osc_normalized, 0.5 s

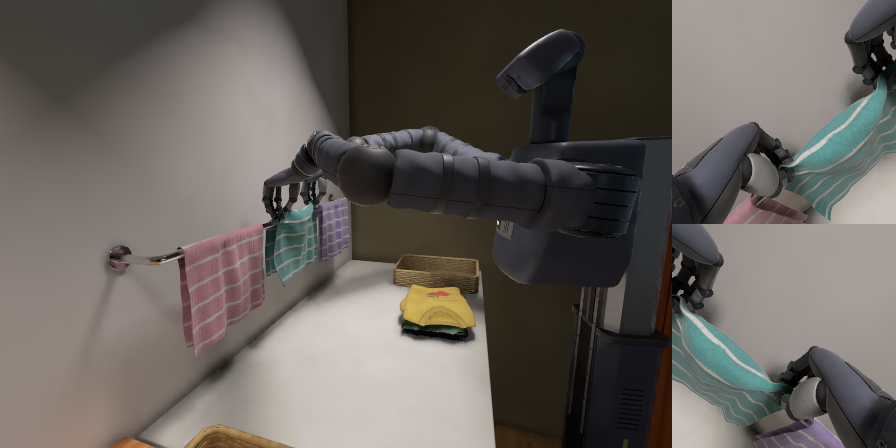R 634 -232 362, 21 -4 -98, 98 -3 21, 0, tips 15 40 123, 21 53 124, 4 54 125, -12 53 121, -28 51 109. L 664 -43 363, 21 -4 -98, -94 28 -21, 0, tips 16 -39 123, 22 -53 126, 4 -52 125, -12 -50 121, -27 -49 109. Base. Camera 328 802 492, 21 -96 -18, -98 -21 -3

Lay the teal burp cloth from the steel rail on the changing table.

[-0.008, 0.001, 0.044, 0.000, 0.000, 0.000, 1.00, 0.000, 0.000, 0.000, 0.002, -0.008, -0.003, 0.000, 0.000, 0.000, 0.001, -0.008, 0.003, 0.000, 0.000, 0.000, -0.005, -0.002, 0.043, 0.000, 0.000, 0.000, 0.99, 0.003, 0.004, 0.007, 0.000, 0.000, 0.000, 0.000, 0.000, 0.000, 0.000, 0.000, 0.000, 0.000, 0.000, 0.000, 0.000, 0.000, 0.000]
